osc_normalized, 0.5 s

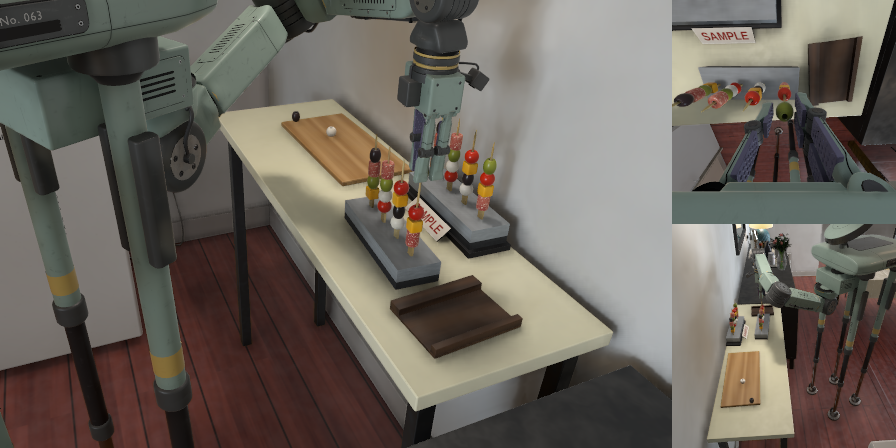R 479 -308 203, 0 0 -100, -52 -86 0, 27. Base. Camera -249 -710 598, 67 52 -53, 63 -78 4

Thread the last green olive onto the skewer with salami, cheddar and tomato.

[-0.041, 0.019, 0.148, 0.000, 0.000, 0.000, 0.55, 0.000, 0.000, 0.000]
